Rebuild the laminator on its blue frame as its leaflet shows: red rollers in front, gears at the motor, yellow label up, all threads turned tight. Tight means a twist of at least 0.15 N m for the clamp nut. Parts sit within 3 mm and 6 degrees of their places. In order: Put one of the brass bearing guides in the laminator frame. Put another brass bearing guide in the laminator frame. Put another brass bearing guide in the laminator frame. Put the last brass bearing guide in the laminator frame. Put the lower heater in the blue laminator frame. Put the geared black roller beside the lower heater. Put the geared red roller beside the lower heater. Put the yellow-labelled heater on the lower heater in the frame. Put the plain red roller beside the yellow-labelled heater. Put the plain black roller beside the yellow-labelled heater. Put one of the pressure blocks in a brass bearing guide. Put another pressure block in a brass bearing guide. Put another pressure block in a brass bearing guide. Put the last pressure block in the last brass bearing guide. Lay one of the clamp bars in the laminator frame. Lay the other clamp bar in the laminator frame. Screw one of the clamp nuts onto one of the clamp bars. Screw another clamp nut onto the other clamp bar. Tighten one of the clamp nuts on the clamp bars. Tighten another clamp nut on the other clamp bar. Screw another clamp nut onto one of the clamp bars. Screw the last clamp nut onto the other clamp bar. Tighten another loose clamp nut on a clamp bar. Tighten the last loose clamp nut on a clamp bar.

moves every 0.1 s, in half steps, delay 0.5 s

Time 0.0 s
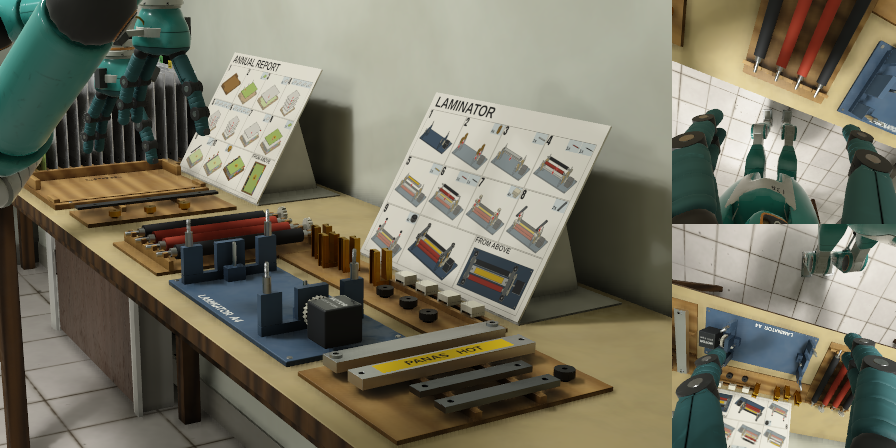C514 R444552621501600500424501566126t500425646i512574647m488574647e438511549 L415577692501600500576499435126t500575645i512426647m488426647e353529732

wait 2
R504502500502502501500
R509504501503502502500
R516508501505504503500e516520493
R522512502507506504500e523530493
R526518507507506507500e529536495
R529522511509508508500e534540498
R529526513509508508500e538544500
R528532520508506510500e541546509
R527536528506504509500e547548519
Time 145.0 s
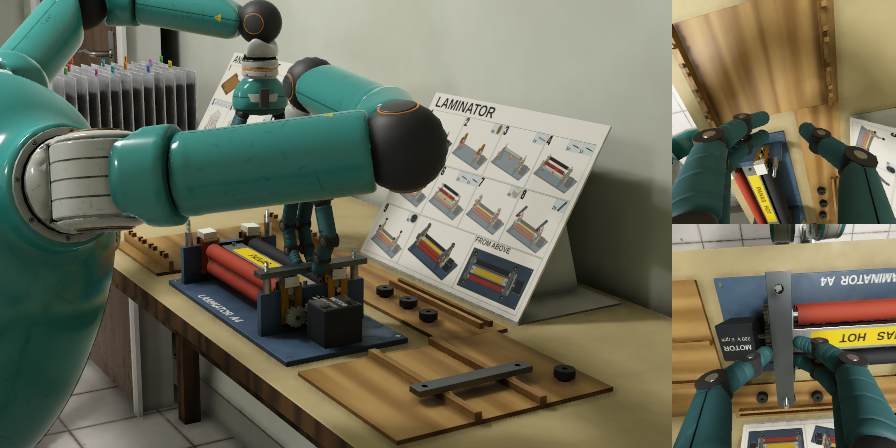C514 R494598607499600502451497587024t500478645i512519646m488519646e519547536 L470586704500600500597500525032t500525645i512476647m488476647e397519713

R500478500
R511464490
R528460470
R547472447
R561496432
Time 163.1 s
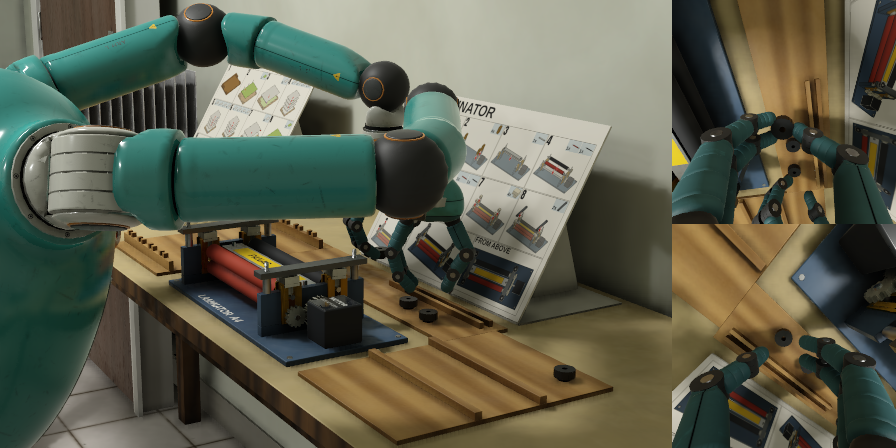C514 R534607614500600500403500525032t500475645i512524647m488524646e520556541 L518602644500600500595500531014t500516645i512483646m488486645e450528673

L456490534499452502500t500492497
L456492534499452502500
L455490535499450502500i500508497
L455490535499450502500t500493497
L452490536501452503500e452490536
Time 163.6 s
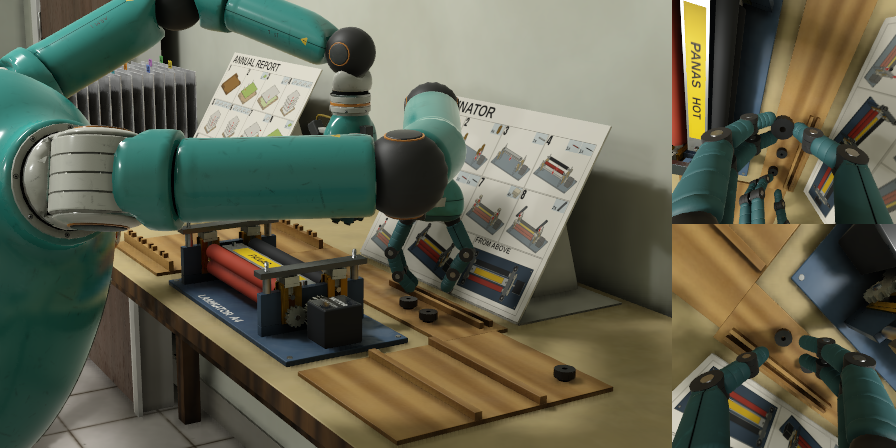C514 R534607614500600500403500525032t500475645i512524647m488524646e520556541 L506593653500600499572500570015t500517645i512483646m488486645e439516682

L452490536499452502500e451498541
L450490539499452502500e448504543
L449490541499454502500e446506542
L451494538501458503500e449514541
L467504527502470501500t500491497i500509497m500505498e465514530
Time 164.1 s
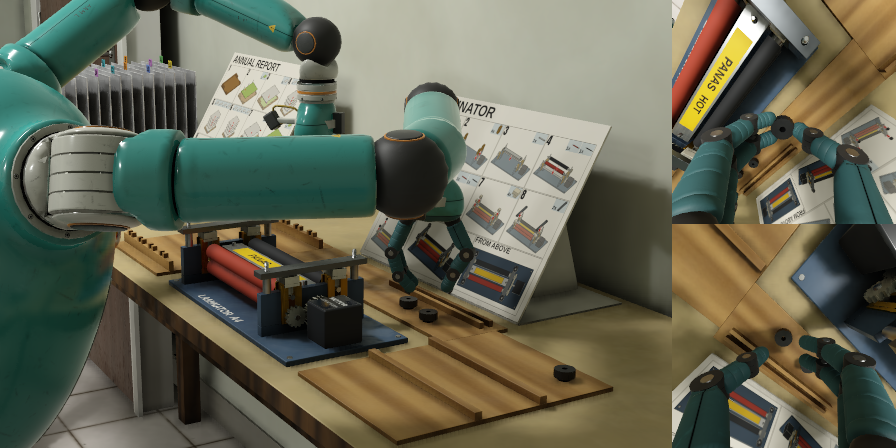C514 R534607614500600500403500525032t500475645i512524647m488524646e520556541 L493590662500600498532502595015t500517645i512483646m488486646e427509691

L484518514500484500500e487510513
R500500500 L496514502
hold
hold
hold
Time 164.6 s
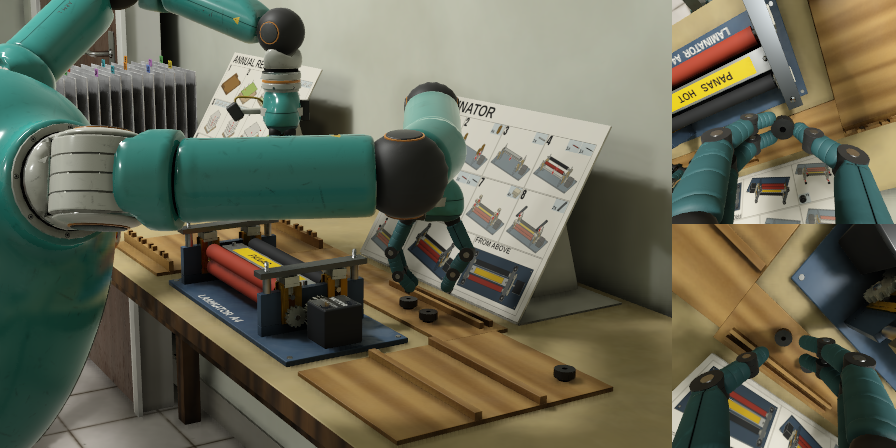C514 R534607614500600500403500525032t500475645i512524647m488524646e520556541 L480587673501600497489503599015t500517645i512483646m488486646e413511702

hold
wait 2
L497502501
L493504500502500501500
L491506499
L491506499502498501500
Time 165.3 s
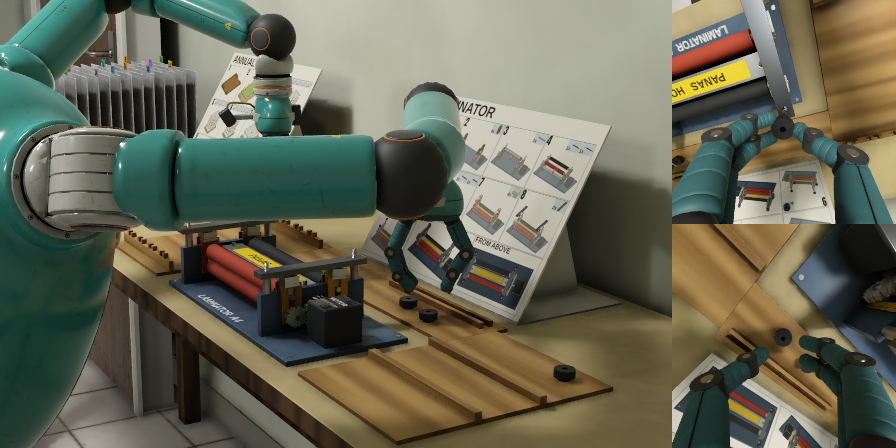C514 R533607614500600500403500525032t500475645i512524647m488524646e520556541 L477590674501600497482503598015t500517645i512483646m488486645e411512704

L491508499503498499500
L491508499503500499500
L493508500502500501500
L499508502
L504508500
L504506500
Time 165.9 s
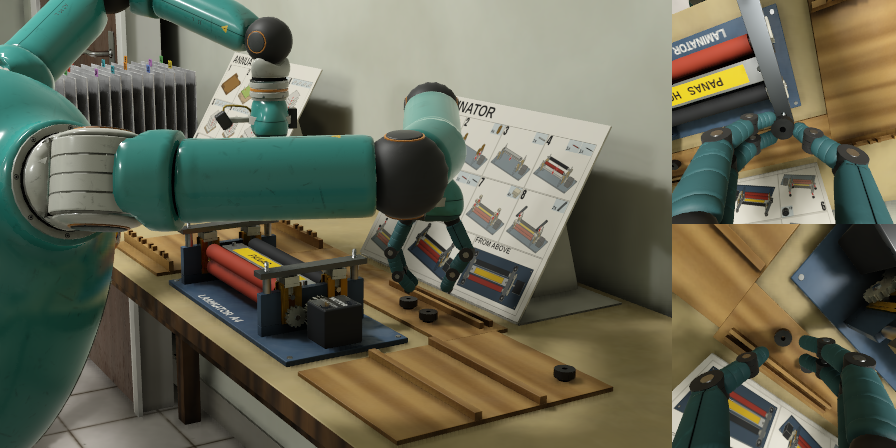C514 R533607614500600500403500525032t500475645i512524647m488524646e520556541 L475591674500600499481501598015t500517645i512483646m488486645e410512704

L503506499
L500508500
L499512502
L500510500
L500508500
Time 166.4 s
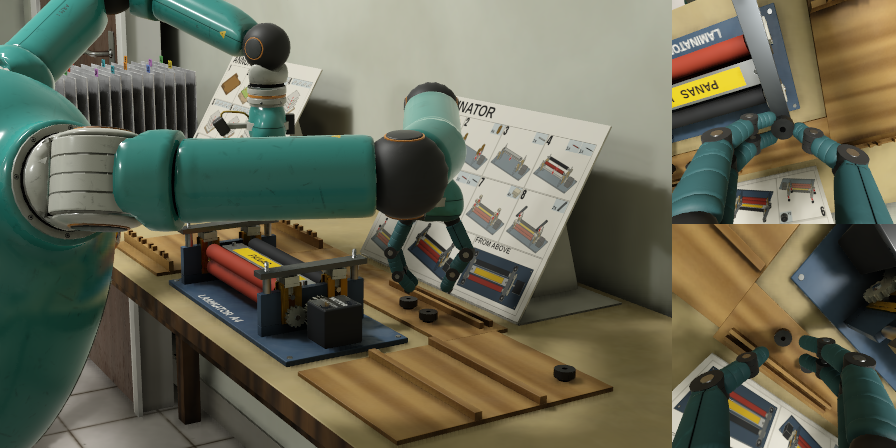C514 R533607614500600500403500525032t500475645i512524647m488524646e520556541 L475593674500600499481500598015t500517645i512483646m488486645e410512704

hold
L500500500
hold
hold
hold
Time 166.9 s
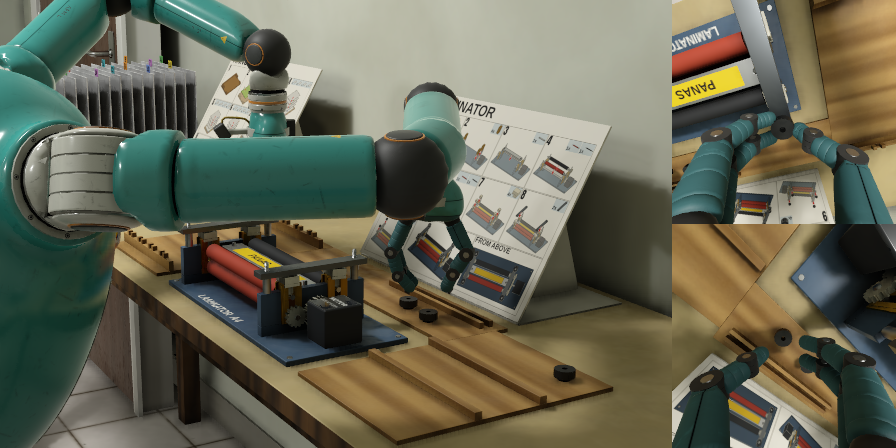C514 R533607614500600500403500525032t500475645i512524647m488524646e520556541 L475595674500600499481500598015t500517645i512483646m488486645e411513705

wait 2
R499514497 L499500502
R499528497
R499536497
R499538497
R498532499
R500520500
R500510500
